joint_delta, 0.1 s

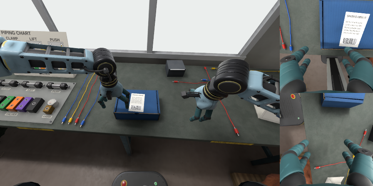R joints 61 70 -56 137 76 -96 64, 387 -233 167, 21 -1 -98, 98 -3 21, 88, tips 18 -52 131, 19 52 131, -19 52 131, -19 -52 131. L joints 114 35 -117 112 -76 72 -21, 422 108 148, 1 -1 -100, -2 -100 0, 89, tips 18 52 131, 19 -53 131, -19 -52 131, -19 52 131. Torso joints 662. Base. Head 0 51. Camera 130 -1 577, 63 0 -77, 0 -100 0

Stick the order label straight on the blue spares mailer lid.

R500500499501499500501501t500500500i500500500m500500500r500500500 L539627474575487533456501t500500500i500499500m500500500r500500500 B500500500
